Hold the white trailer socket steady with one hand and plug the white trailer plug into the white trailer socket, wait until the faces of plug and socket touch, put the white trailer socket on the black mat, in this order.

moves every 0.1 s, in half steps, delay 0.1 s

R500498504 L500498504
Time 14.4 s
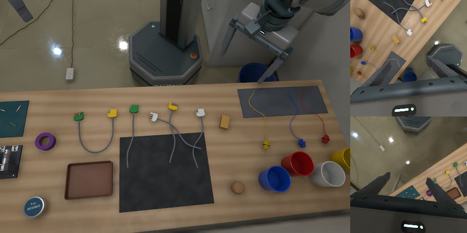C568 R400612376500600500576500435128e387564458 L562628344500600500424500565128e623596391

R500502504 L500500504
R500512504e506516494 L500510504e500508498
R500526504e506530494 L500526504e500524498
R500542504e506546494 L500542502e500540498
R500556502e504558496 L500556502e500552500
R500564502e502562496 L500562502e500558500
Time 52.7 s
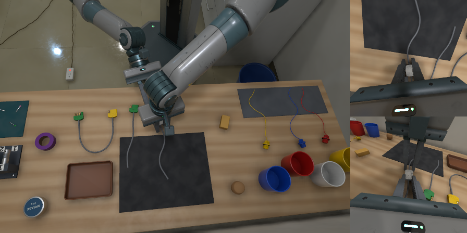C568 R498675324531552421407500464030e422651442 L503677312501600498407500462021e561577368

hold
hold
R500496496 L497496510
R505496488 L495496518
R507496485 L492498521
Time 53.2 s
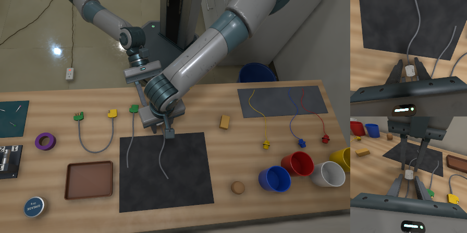C568 R498675324531552420407500464042e421651442 L503677312500600500407500463042e560578367

R507496487 L492498519
L495500516
hold
R500498500
hold
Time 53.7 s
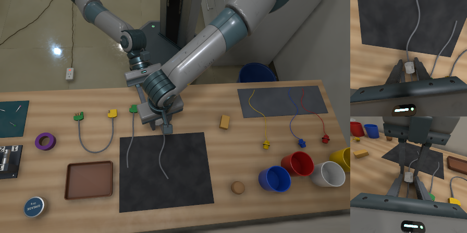C568 R499675321531552420407500464042e424650441 L502678315500600500407500463042e561577368

R502498502500500500460 L500496502500500500460
R500498504500500500460 L500496502500500500460
R500498504500500500469 L500496502500500500469
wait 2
R499498508
R497498512
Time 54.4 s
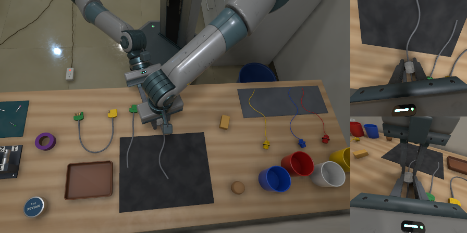C568 R499675321531552420407500464031e424650441 L502678315500600500407500463031e561577368

hold
hold
R500498504
R502498500
hold
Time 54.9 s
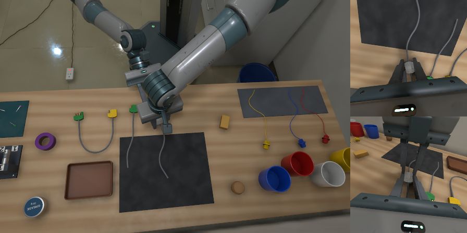C568 R499675322531551420407500464031e424651441 L502678315500600501407500463031e561577368

hold
hold
hold
R502498504500500500519
hold
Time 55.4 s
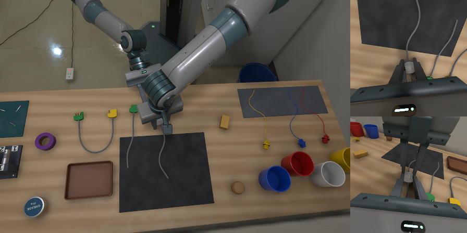C568 R499675321531551420407500464032e424651441 L502678315500600501407500463031e561577368

hold
hold
R498494504
R495492508
R493484517 L500494504
R490476529 L500488504
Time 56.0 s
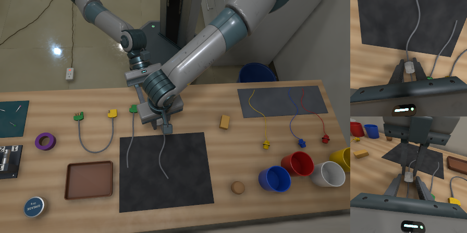C568 R499674322531551420407500464050e424651441 L502678315500600500407500463031e561577368

R487468539 L500474504
R482464547 L500456502
R482462553 L500438500
R480462555e453488514 L500426498
R480464557 L499424492
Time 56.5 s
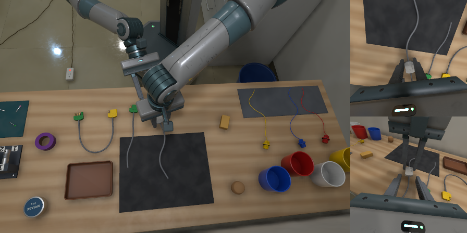C568 R496669330531551420407500464050e417650443 L502671314500600500407500463031e561575369

R480466557 L497428484
R480470555 L496438474
R482472549 L495450461500498500500
R485476543 L494462447
R487480537 L491476435502498502500
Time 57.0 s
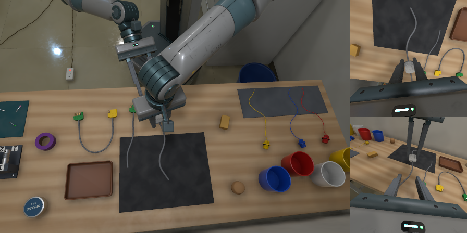C568 R492663340531551420407500464050e408649446 L501659309500600501407500462031e559572370

R490486529 L491488429
R492490519 L490500427502498502500
R497492514 L491512431
L491520439
L494530451498498500500
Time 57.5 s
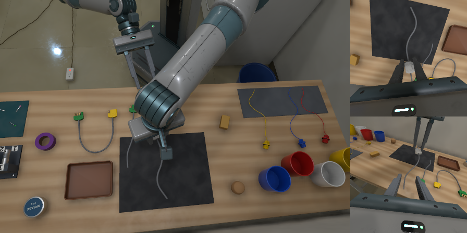C568 R490660344531551420407500464050e404648448 L499658295499600503408500461031e548579365

L495540461
L498550474
L499558484
L498558494
L500554498
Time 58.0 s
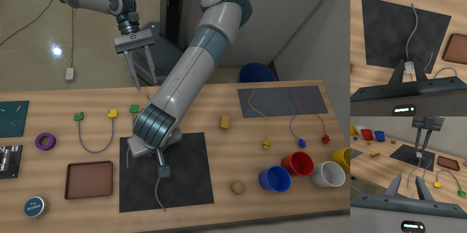C568 R490660345531551420407500464050e404648448 L499667288499600502408500461031e540588362

L500546502
L500536502
L500526504
L500516504
L500508504
